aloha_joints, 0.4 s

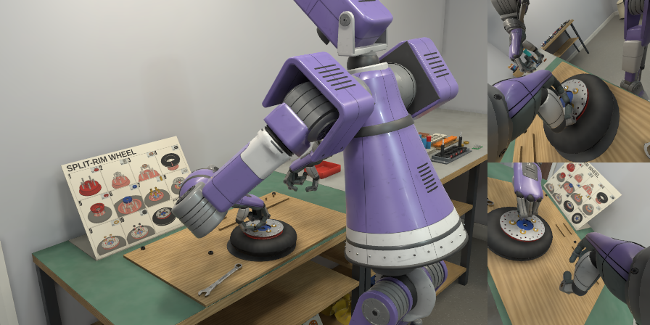R joints 68 70 -90 130 30 -46 50, 355 -176 122, 0 0 -100, 87 50 0, 12, tips 18 27 106, 17 66 108, 6 43 74, -10 40 66. L joints 50 37 -61 95 89 -63 -70, 358 35 67, 1 -14 -99, 29 95 -13, 1, tips 18 -35 106, 18 -58 108, 6 -44 66, -10 -41 58. Torso joints 516. Base. Camera -591 967 709, 69 -65 -31, -70 -71 -5
[0.868, 0.639, -1.063, 1.659, 1.561, -1.098, -1.226, 0.01, 0.018, -0.035, 0.106, 0.018, -0.058, 0.108, 0.006, -0.044, 0.066, -0.010, -0.041, 0.058, 1.181, 1.222, -1.563, 2.276, 0.520, -0.804, 0.877, 0.13, 0.018, 0.027, 0.106, 0.017, 0.066, 0.108, 0.006, 0.043, 0.074, -0.010, 0.040, 0.066, 0.516, 0.000, 0.000, 0.000]

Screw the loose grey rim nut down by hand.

[1.077, 0.413, -1.202, 1.369, 1.637, -1.577, -1.932, 0.00, 0.019, -0.043, 0.102, 0.020, -0.049, 0.103, 0.006, -0.045, 0.064, -0.010, -0.042, 0.056, 1.181, 1.222, -1.563, 2.275, 0.521, -0.803, 0.877, 0.13, 0.018, 0.027, 0.106, 0.018, 0.067, 0.108, 0.006, 0.043, 0.074, -0.010, 0.040, 0.065, 0.516, 0.000, 0.000, 0.000]
